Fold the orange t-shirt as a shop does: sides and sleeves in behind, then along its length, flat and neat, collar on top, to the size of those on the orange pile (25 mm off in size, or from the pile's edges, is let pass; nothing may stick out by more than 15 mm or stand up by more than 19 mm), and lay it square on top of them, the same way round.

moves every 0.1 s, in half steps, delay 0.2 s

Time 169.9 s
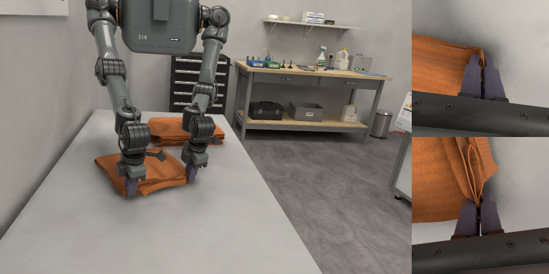C520 R454635469487597519554523419010e423551535 L500635500487597518554523419008e508575578

hold
hold
hold
R498498504495500496500 L501500504495500496500
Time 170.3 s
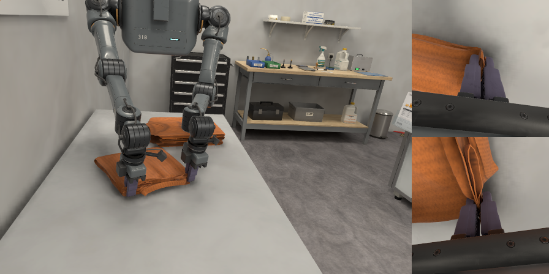C520 R454635469487597519554523419010e423551535 L500635500487597519554523419008e508574578

R496490508491500495500 L499490508491500495500
R489480519491500495500 L493480518490500493500e518512524
R485470519490500493500 L489470519488500491500e525514526
R485468519485500491500 L486468521487500490500
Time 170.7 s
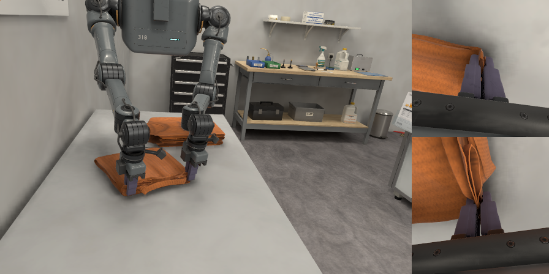C520 R453633470490598515555518418009e419561543 L500633501490598515554518418008e510577581

R483470523484500489500 L486470524484500489500
R481472527484500489500 L482472526484500489500
R481472527485500491500 L482474526485500491500
R480472526487502493500 L482474526488500491500
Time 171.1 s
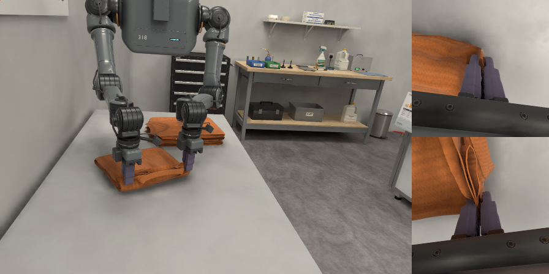C520 R450626475498600504556504417009e412573557 L497626506498600503555504417007e518580589

R481474527490502493500 L482474526490500493500
R481474527490500493500 L482476529491500495500
R481476527490500493500e495516546 L482476529491500495500
R484482522494500495500 L484480522492502493500
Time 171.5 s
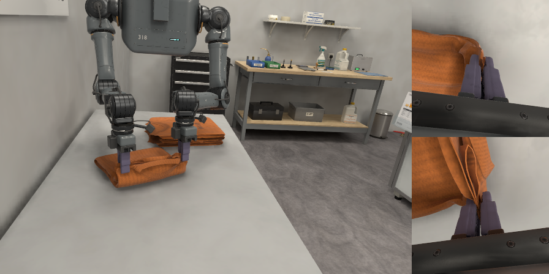C520 R446620481504600494555493417009e409579568 L492620512504600494555492417007e527580593

R491486515495500496500 L491486515495502496500
R495492506 L496492505497500500500
hold
hold
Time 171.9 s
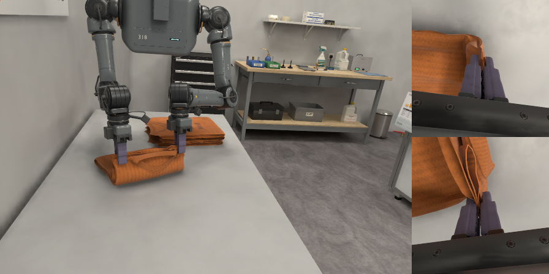C520 R443616485508599488554486417009e408580574 L490616516507599488554486417007e532579593

hold
hold
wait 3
R500496500 L500496500
R500488500e498488501 L500488500e505486496
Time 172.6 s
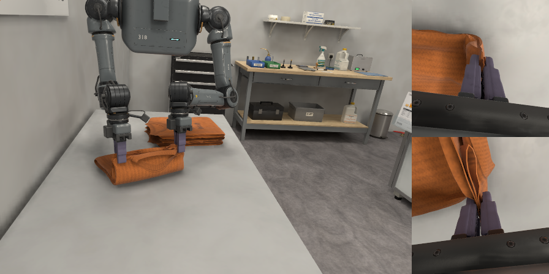C520 R443616485507599489555486417009e408580574 L489616516507599488555486417007e532579593

R500478500e498476501 L500478500e503474498
R499470498e498468501 L500472500e500468500
R500464500e500464500 L498466501e500464500
R500456500e500460500 L500456500e502460499
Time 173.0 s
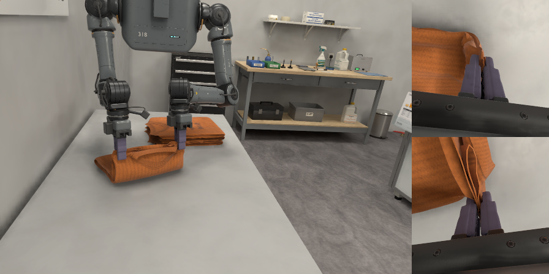C520 R443611485507599489555486417009e408576574 L489611516507599488555486417007e532575593

R502448499e503458500 L502448499e505456496
R502452499e503458500 L502452499e505456496
R500456500e500460500 L500456500e502458499
R498458501e500460500 L500458500e500460500
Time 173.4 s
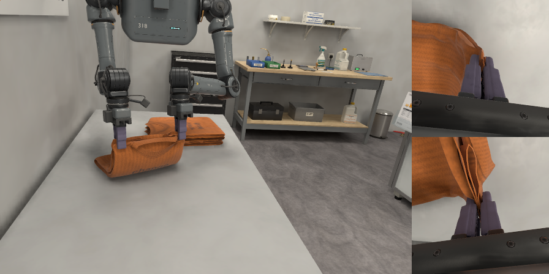C520 R443600485508599489554486417009e409567574 L489601516507599488555486417007e533565592

R499458498e500460500 L500458500e502460499
R500462497e498460501 L500462500e500460500
R500462500e498460501 L500462500e500460500
R500462500e500460503 L500462500e500460500
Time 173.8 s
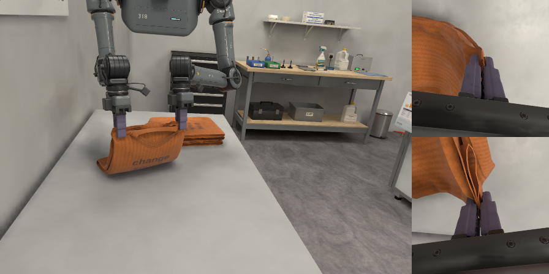C520 R443591485508599489555486417009e409558574 L489591516507599488555486417007e533556592

R500460500e501460502 L500458500e500460500
R500460500e500460500 L502460499e500460500
R500458500e498460501 L500460500e502460499
R500460500e498460501 L500460500e500460500
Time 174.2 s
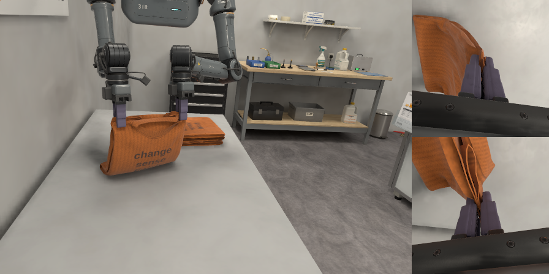C520 R443582485507599489554486417009e409549574 L489582516507599489555486417007e533547592

R499460498e500460500 L500458500e502460499
R500462500e500460500 L500460500e500460500
R502460499e500460500 L500460500e500460500
R500462500e498460501 L500462500e500460500
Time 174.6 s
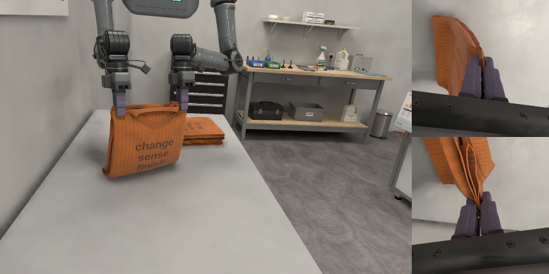C520 R443574485507599489554486417009e409540574 L489573516507599488555486417007e533538592

R499460498e498460501 L502462499e500460500
R500458500e500460500 L500460500e502460499
R500458500e501460502 L500460500e500460500
R500460500e501460502 L502460499e500460500
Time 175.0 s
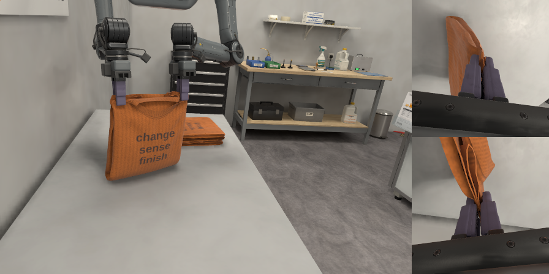C520 R443565485507599489555486417009e409531574 L489565516507599489555486417007e533529592

R500462500e498460501 L500460500e500460500
R500460500e498460501 L500458500e502460499
R500460500e500460500 L500460500e502460499
R502462499e500460500 L500464500e500460500
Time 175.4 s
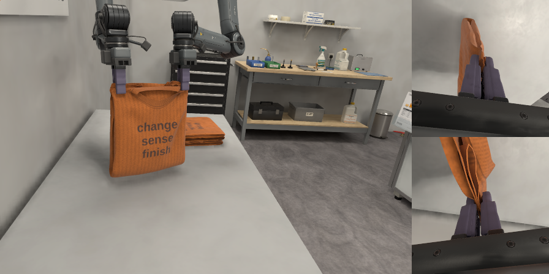C520 R443556486507599489555486417009e409522574 L489555516507599488555486417007e533520592

R499468498e498460501 L500470500e498462504
R499476498e497466502 L500476500e496468505
R500486500e497480502 L500484500e498480504
Le500494500
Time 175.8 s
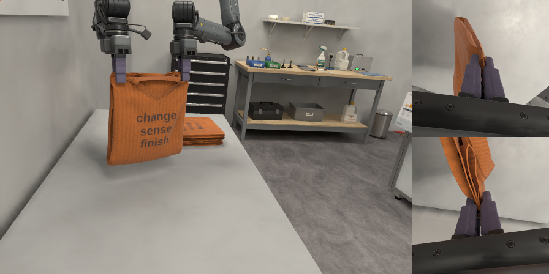C520 R443549485508599489554486417009e408513574 L489549516507599488555486417007e532512593

hold
R500496500
hold
hold
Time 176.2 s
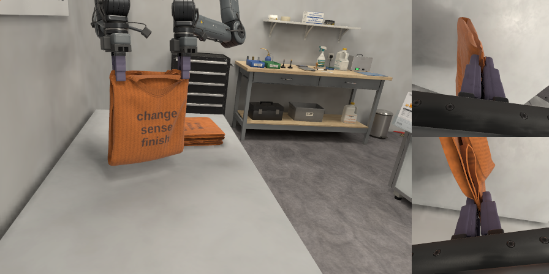C520 R443548485507599489555486417009e408512574 L489548516507599488555486417007e532511593

hold
hold
hold
hold
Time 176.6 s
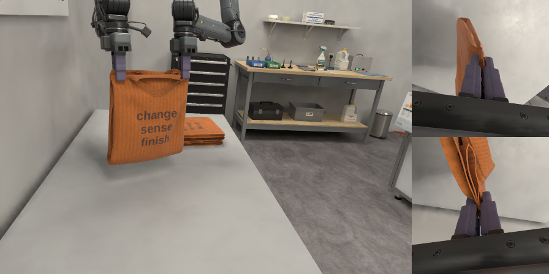C520 R443548485507599489555486417009e408512574 L489548516507599488555486417007e532511593

hold
hold
B500500504
B500500511
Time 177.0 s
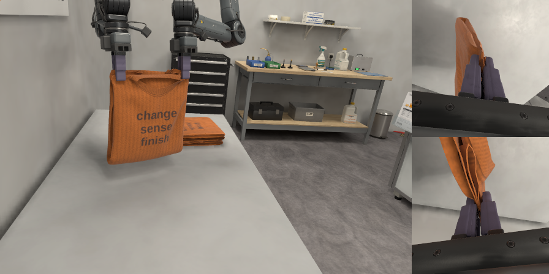C520 R443548485507599489555486417009e408512574 L489548516507599488555486417007e532511593

R500500500 B500500519
B499499527
B499499535
B500499542
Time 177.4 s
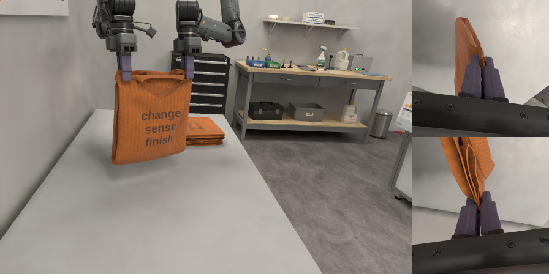C520 R450548485508599489559486420009e410512572 L495548519508599489559486420007e533511597

B500499548
B499499554
B499499560
B499499565
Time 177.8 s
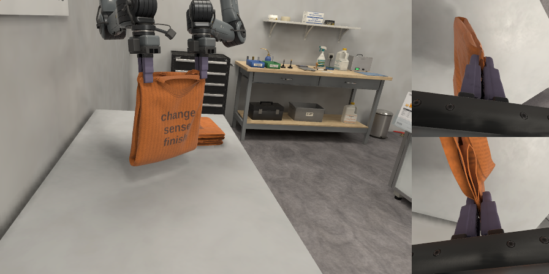C520 R468548486509599490570486430009e417512566 L508548526509599490570486430007e535511609

B499498570
B499498574
B500498576
B500499578
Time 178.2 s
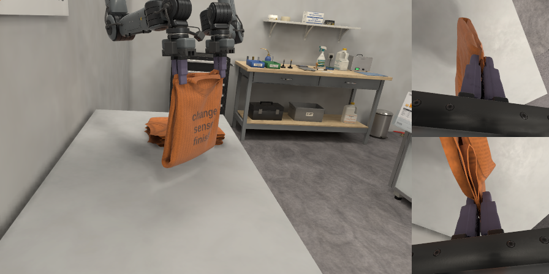C520 R495548493511599493583486446009e428512560 L525548540511599492583486446007e533511627

B499499580
B499498581
B499498581
B499498580
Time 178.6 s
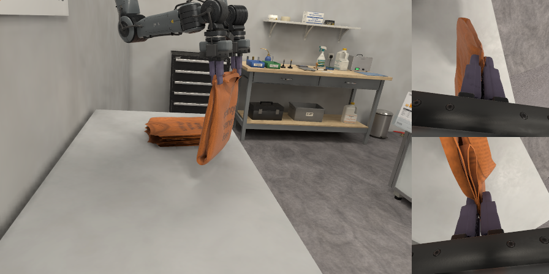C520 R524548507513599496594486468009e442512555 L541548560513599495594486469007e528511647

B499498578
B499499575
B499499572
B499499568
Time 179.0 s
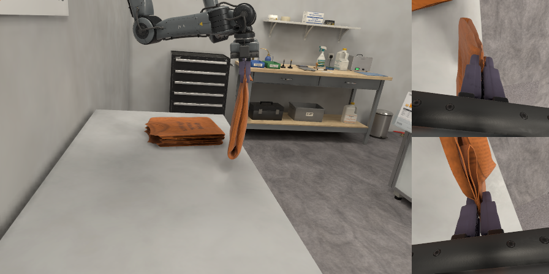C520 R547548527514599499599486492009e456512555 L551548583514599498599486492007e517511664

B500498564
B500498559
B499499553
B499499546
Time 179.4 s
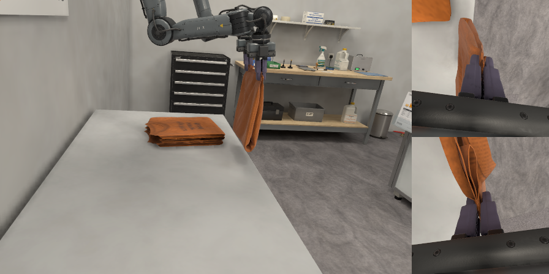C520 R563548548514599502598486512009e468512556 L556548604514599501598486512007e506511676

B500499540
B500499533
B500500525
B500500517
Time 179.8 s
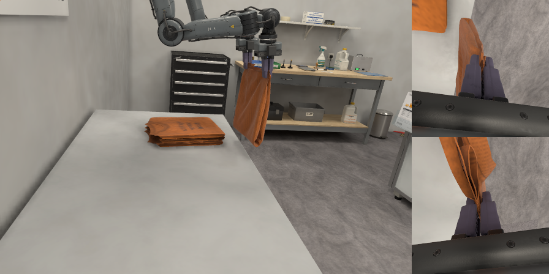C520 R570548563513599503596486524009e475512559 L556548617513599503596486525007e497511682

B500500509
hold
hold
hold
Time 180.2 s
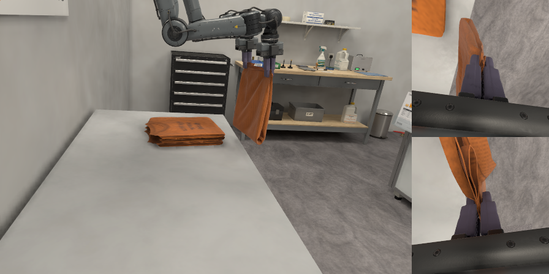C520 R572548567513599504595486528009e476512560 L556548620513599503595486528007e495511684

hold
hold
hold
hold
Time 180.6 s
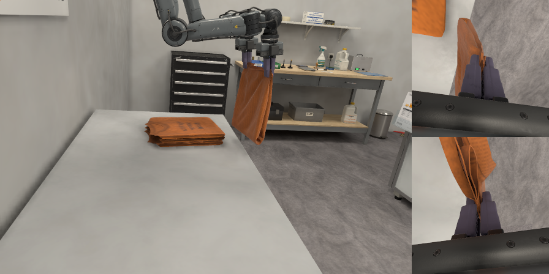C520 R572548567513599504595486528009e476512560 L556548620513599504595486528007e495511684

hold
hold
hold
hold
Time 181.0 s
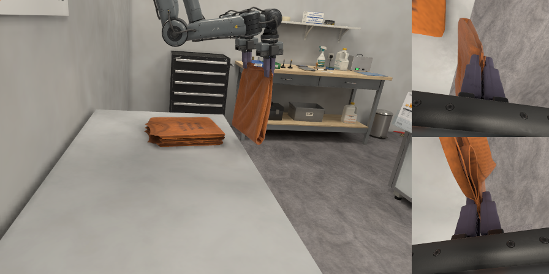C520 R572548567513599504595486528009e476512560 L556548620513599504595486528007e495511684

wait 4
R495500509 L495502509
R490502520 L490502520
R484506535 L484504535
R482504542 L482504542
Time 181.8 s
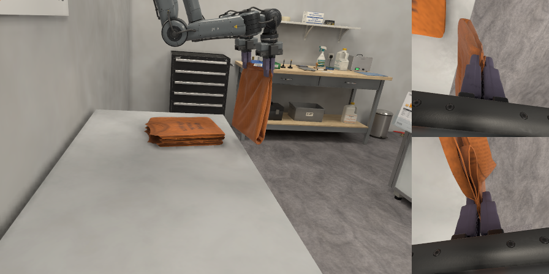C520 R570548569513599504595486528009e475513560 L555548622513599504595486528007e494512686

R479504544500498497500 L477506546500500497500
R479506544 L477506546
R477506546 L477506546502498499500
R477506546 L479504544
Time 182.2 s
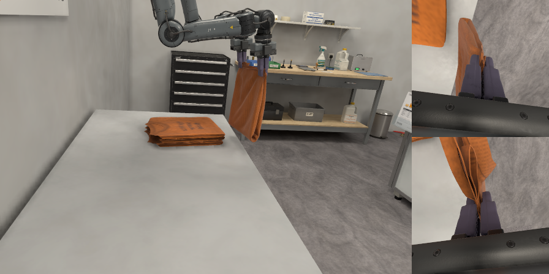C520 R566549578515599504595485528009e471514560 L550549632515599504595485527007e487512695

R476506544502498499500 L477506543
R476506541 L476506544502500499500
R475506542500500497500 L475506542500500497500
R475508542500500497500 L473506541500498497500e472488539
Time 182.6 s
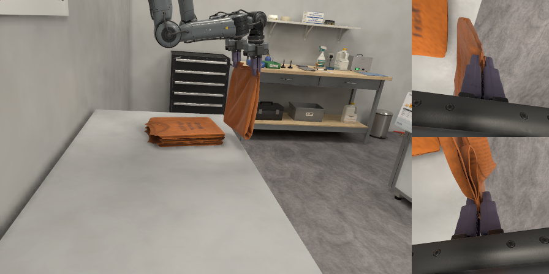C520 R561551588515599504595484528009e468515560 L544551642515599504595484528007e480511703

R472508539 L469510539
R471508538502498499500 L469510539502500499500
R467510536502498496500 L468510537502500496500
R466512534 L467510536
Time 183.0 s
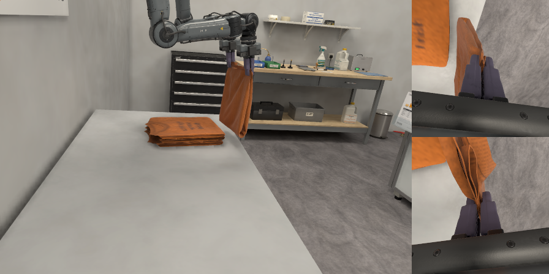C520 R554553597517598505594483528009e464515558 L538553651517598505594483528007e472508711

R463512531500500497500 L464512532500498497500
R461510525502500496500 L463512524502498496500
R457510510502500496500 L457510510502500496500
R456506499502498496500 L456508499501500494500
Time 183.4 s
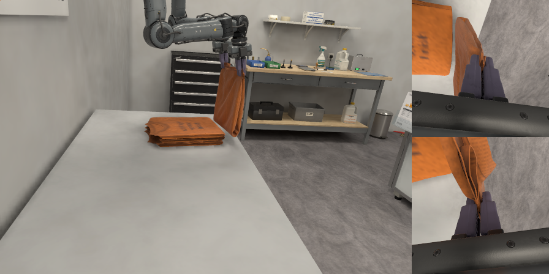C520 R546555604520598506594480528009e460516553 L530555658520598506594480528007e464505718

R453504488501498494500 L453504488501500494500
R453504485502500493500 L455504484504500495500
R455506484502500493500 L457504483502498493500
R456510486502500493500 L456508486501498494500
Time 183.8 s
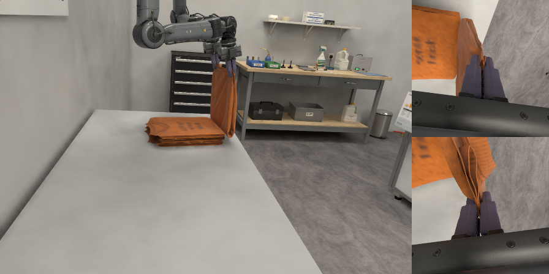C520 R536556602524597507593475528009e451516544 L520556655524597507593475527007e471497729

R459516486502498493500 L456516486501500494500
R462522487502498493500 L458522485501500492500
R464528490501500492500 L463528488501500492500
R467532490501500492500 L466530488502500493500
